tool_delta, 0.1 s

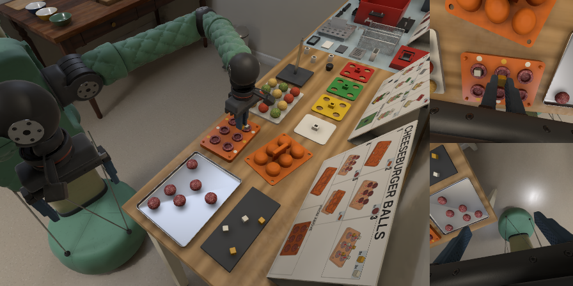R -265 440 264, 0 100 0, -76 0 -65, 110. L 63 629 636, 1 100 0, -69 0 -72, 14. Base. Camera 1579, -3 75 66, 100 4 0

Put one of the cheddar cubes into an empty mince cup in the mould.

R500500500500500500500 L461477502500499495497 B500500500
